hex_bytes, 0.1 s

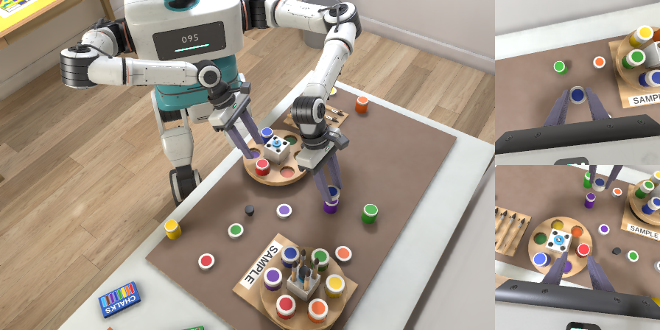R -39 908 771, 41 89 -22, -48 0 -88, 50. L 166 912 615, 27 93 -23, -64 0 -77, 42. Base. Camera 1790, -5 79 61, 100 6 0

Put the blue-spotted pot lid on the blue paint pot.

80E92683B7C67E28798ED7127AD7798007F37C9C0A800800800
